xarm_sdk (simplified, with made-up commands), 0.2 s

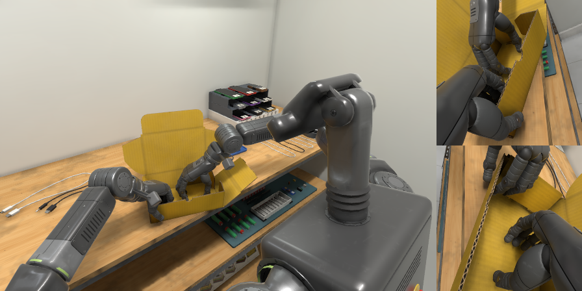R 518 -5 837, -1 -1 -100, 53 85 -1, 47, tips 15 16 125, 21 77 125, 5 79 125, -13 79 122, -27 81 109. L 503 124 852, 0 -13 -99, -35 93 -13, 13, tips 20 -34 123, 22 -63 125, 4 -60 123, -12 -63 121, -25 -69 109. Base. Camera -29 392 1384, 66 -59 -47, -66 -75 3
right.set_servo_cartesian([518.0, -4.8, 837.3, -179.6, -0.1, 147.9])
right.set_gripper_position(412)
right.move_thumb(15.0, 16.0, 124.7)
right.move_index(21.2, 76.6, 125.0)
right.move_middle(4.6, 78.6, 124.9)
right.move_ring(-12.8, 78.8, 121.6)
right.move_little(-27.0, 81.3, 109.4)
left.set_servo_cartesian([503.1, 123.6, 851.6, -172.7, -2.4, -159.8])
left.set_gripper_position(112)
left.move_thumb(20.5, -33.8, 123.4)
left.move_index(21.7, -63.4, 125.2)
left.move_middle(4.3, -59.6, 122.8)
left.move_ring(-11.9, -62.9, 120.9)
left.move_little(-24.9, -68.7, 109.1)
base.move(0.0, 0.0, 0.0)

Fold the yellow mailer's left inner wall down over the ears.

right.set_servo_cartesian([517.0, -6.7, 823.7, -178.3, -0.1, 147.9])
right.set_gripper_position(477)
right.move_thumb(15.0, 15.3, 124.9)
right.move_index(20.2, 85.6, 126.1)
right.move_middle(3.6, 82.6, 126.0)
right.move_ring(-12.8, 78.6, 121.6)
left.set_servo_cartesian([501.3, 125.6, 852.5, -174.5, -1.2, -160.2])
left.set_gripper_position(217)
left.move_thumb(16.7, -28.2, 124.0)
left.move_index(21.7, -67.3, 125.2)
left.move_middle(4.3, -65.0, 124.8)
left.move_ring(-12.9, -70.2, 121.9)
left.move_little(-27.3, -71.6, 109.1)
